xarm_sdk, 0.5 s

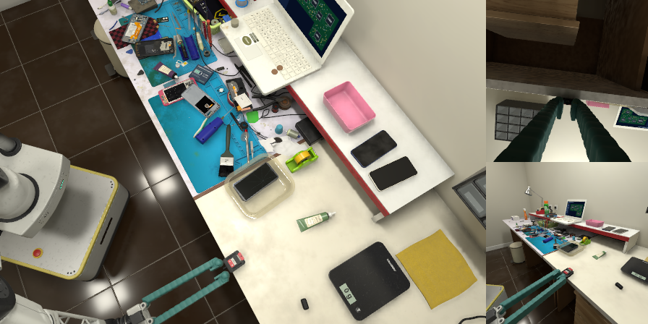R 968 -61 15, 70 70 12, -70 71 0, 18. Camera 1048 -115 1179, -8 35 -93, 96 27 1
arm.set_servo_cartesian([968.3, -61.3, 15.4, -1.7, 83.2, 43.1])
arm.set_gripper_position(79)

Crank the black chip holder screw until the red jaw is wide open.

arm.set_servo_cartesian([968.0, -65.7, 15.1, 73.5, 66.8, 117.6])
